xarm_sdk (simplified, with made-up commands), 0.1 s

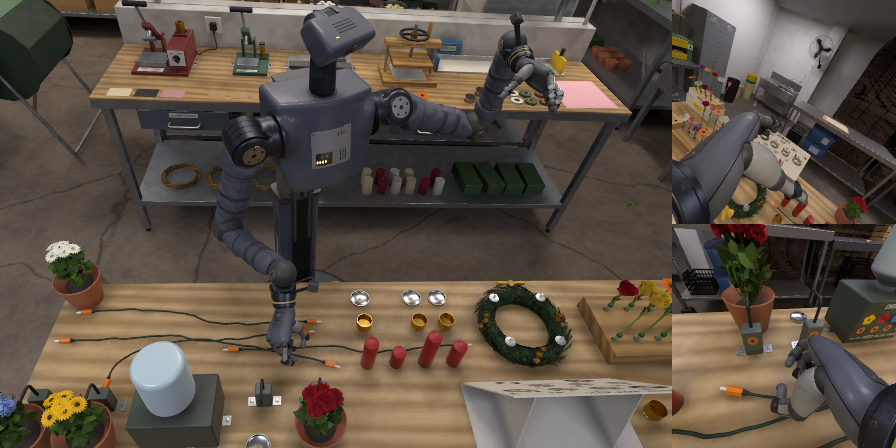R 482 -263 50, 42 30 -86, 58 -81 1, 16, tips 17 25 106, 17 69 108, 6 44 74, -10 40 66, -21 39 59. L 387 380 605, 48 -78 -40, -88 -44 -20, 96, tips 15 12 123, 21 -106 124, 4 -106 125, -13 -107 122, -28 -104 102. Base. Camera 993 -514 1114, -60 38 -71, 48 88 7
right.set_servo_cartesian([481.7, -263.1, 49.6, 179.6, -31.0, 36.0])
right.set_gripper_position(140)
right.move_thumb(16.8, 25.3, 106.3)
right.move_index(17.0, 68.5, 108.0)
right.move_middle(6.2, 43.6, 74.0)
right.move_ring(-9.9, 40.2, 66.0)
right.move_little(-21.2, 39.0, 59.5)
left.set_servo_cartesian([386.7, 380.5, 605.5, -153.9, -63.6, -87.3])
left.set_gripper_position(850)
left.move_thumb(15.0, 12.0, 123.1)
left.move_index(21.1, -105.6, 124.2)
left.move_middle(4.0, -106.2, 125.3)
left.move_ring(-12.6, -106.9, 121.5)
left.move_little(-28.2, -104.4, 102.2)
base.move(0.0, 0.0, 0.0)

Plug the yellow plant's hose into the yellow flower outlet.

right.set_servo_cartesian([489.6, -236.4, 48.4, 179.7, -29.8, 40.9])
right.set_gripper_position(139)
right.move_thumb(16.8, 25.8, 106.4)
right.move_index(16.8, 68.3, 108.0)
right.move_middle(6.2, 43.2, 73.8)
right.move_ring(-9.9, 40.1, 65.4)
right.move_little(-21.0, 39.0, 59.5)
left.set_servo_cartesian([386.7, 380.7, 605.4, -153.9, -63.6, -87.3])
